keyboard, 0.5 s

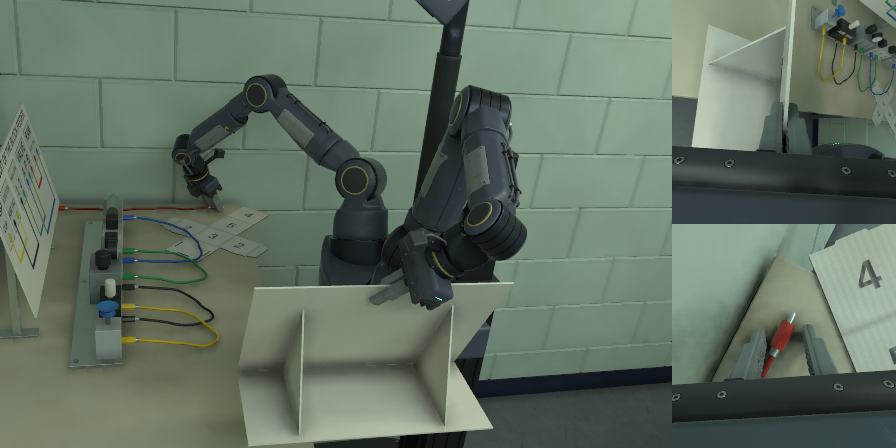R -269 922 2033, 34 87 35, 72 0 -70, 37. L 128 586 1010, -65 71 28, -19 -50 85, 3. Base. Camera 1788, 4 42 91, 99 -10 0

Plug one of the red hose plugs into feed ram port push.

R> x36 L> x3
